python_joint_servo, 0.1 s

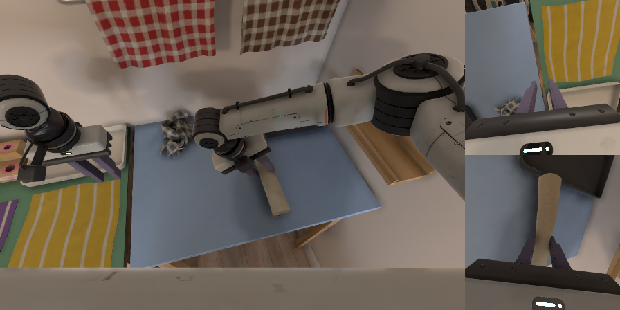R joints 83 2 -111 85 74 -99 -107, 432 -91 62, 12 -51 -85, 19 -83 53, 34. L joints 92 70 -107 121 78 -75 65, 392 316 111, 8 2 -100, -22 97 0, 30. Torso joints 376. Base. Head 0 56. Camera 141 0 573, 56 0 -83, 0 -100 0
right.servo_j([1.442, 0.036, -1.934, 1.481, 1.299, -1.728, -1.860])
right.gripper.move(0.034)
left.servo_j([1.614, 1.225, -1.872, 2.108, 1.368, -1.304, 1.139])
left.gripper.move(0.030)
torso.move(0.376)
base.move(0.000, 0.000, 0.000)
head.move(0.000, 0.976)

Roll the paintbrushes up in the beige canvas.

right.servo_j([1.430, 0.018, -1.926, 1.468, 1.295, -1.720, -1.852])
right.gripper.move(0.032)
